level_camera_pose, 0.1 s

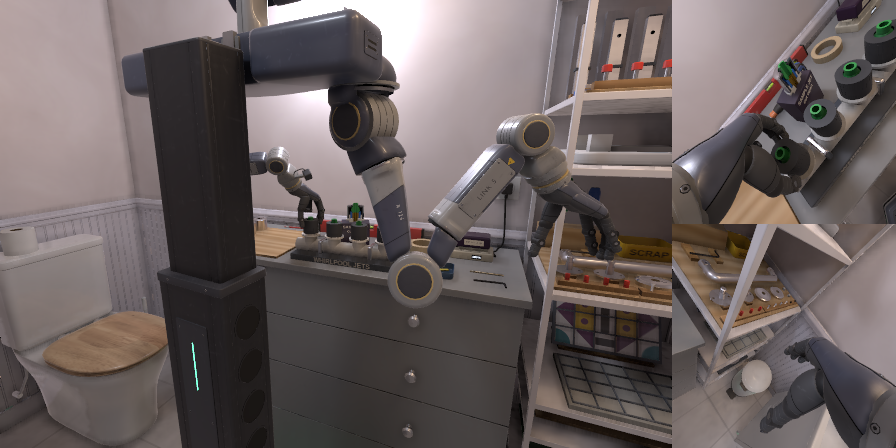R 424 200 603, -1 100 0, 100 1 2, 96, tips 15 -12 123, 21 106 124, 4 106 125, -13 107 122, -28 104 102. L -87 265 1122, 1 100 -1, -68 0 -73, 59, tips 15 -10 125, 24 -84 126, 7 -84 126, -10 -40 66, -21 -39 59. Base. Camera 388, 0 24 97, 100 1 0
R606550401499600500600501502096t500500500i500500500m500500500r500500500l500500500 L478566531501600499432500427059t500500500i500500500m500500500r500500500l500500500 B500500500

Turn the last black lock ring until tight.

L478566531500600500471500404058i499499500
